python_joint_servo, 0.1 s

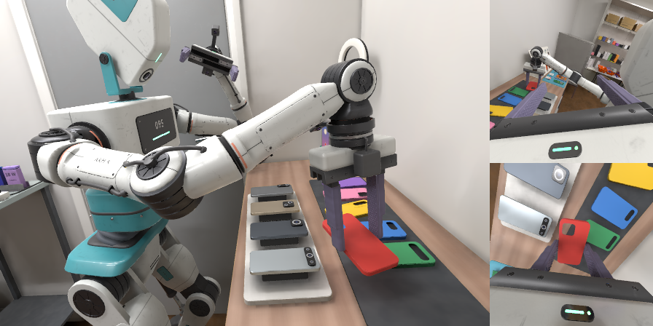R joints 84 24 -55 56 -118 110 -92, 619 -261 89, 7 -3 -100, 90 43 5, 64. L joints 70 21 -3 133 -85 88 49, 308 25 406, 23 -96 -18, -86 -29 43, 128. Torso joints 310. Camera 521 -683 368, -19 93 -30, 98 17 -10
right.servo_j([1.467, 0.424, -0.955, 0.979, -2.064, 1.924, -1.602])
right.gripper.move(0.064)
left.servo_j([1.227, 0.373, -0.058, 2.314, -1.484, 1.538, 0.850])
left.gripper.move(0.128)
torso.move(0.310)

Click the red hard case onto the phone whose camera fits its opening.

right.servo_j([1.522, 0.462, -1.107, 1.050, -1.873, 1.931, -1.156])
right.gripper.move(0.053)
left.servo_j([1.225, 0.374, -0.058, 2.316, -1.484, 1.538, 0.849])
